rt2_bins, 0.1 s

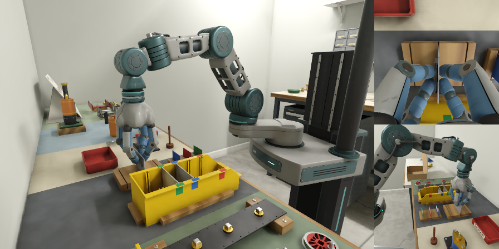R 638 99 931, 0 0 -100, -88 48 0, 13, tips 0 -16 158, 17 0 158, 0 17 158, -16 0 158. Base. Camera 644 684 1188, -25 -93 -28, -97 26 -1

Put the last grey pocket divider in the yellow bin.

0 128 128 134 128 128 128 255 128 130 127 125 128 126 128 125 126 131 128 127 128 128 128
